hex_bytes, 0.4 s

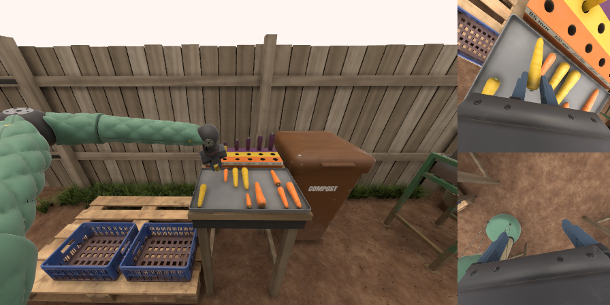R 668 205 141, 0 100 0, 98 0 -21, 110. L -60 407 629, 10 93 36, 92 -22 31, 25. Base. Head 12 27. Camera 499, 0 46 89, 100 0 0

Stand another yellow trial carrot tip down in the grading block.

80080080080080080000093996371C79E5E54EED0C800800800800800
